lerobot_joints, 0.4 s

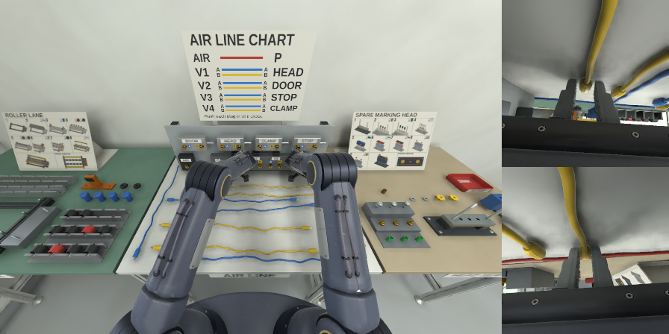R joints -15 58 -26 70 -52 67 118, 595 -361 17, -1 -74 -67, 100 -1 -1, 14. L joints -29 70 -22 58 -43 84 124, 596 178 18, -2 74 -67, -100 -2 0, 22. Torso joints 456. Base. Camera 58 -2 626, 74 -1 -68, -1 -100 0
{"right_j1.pos": -14.8, "right_j2.pos": 58.5, "right_j3.pos": -25.5, "right_j4.pos": 69.6, "right_j5.pos": -51.7, "right_j6.pos": 67.4, "right_j7.pos": 117.5, "right_grip.pos": 13, "left_j1.pos": -28.7, "left_j2.pos": 69.6, "left_j3.pos": -22.0, "left_j4.pos": 58.0, "left_j5.pos": -43.0, "left_j6.pos": 83.8, "left_j7.pos": 124.1, "left_grip.pos": 20, "t1.pos": 456.1, "forward.pos": 0.0, "left.pos": 0.0, "turn_left.pos": 0.0}

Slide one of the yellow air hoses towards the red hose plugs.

{"right_j1.pos": -15.0, "right_j2.pos": 58.0, "right_j3.pos": -25.5, "right_j4.pos": 69.6, "right_j5.pos": -51.6, "right_j6.pos": 67.8, "right_j7.pos": 117.1, "right_grip.pos": 0, "left_j1.pos": -28.9, "left_j2.pos": 69.1, "left_j3.pos": -22.0, "left_j4.pos": 57.9, "left_j5.pos": -42.9, "left_j6.pos": 84.1, "left_j7.pos": 123.8, "left_grip.pos": 0, "t1.pos": 456.3, "forward.pos": 0.2, "left.pos": 0.1, "turn_left.pos": 0.0}
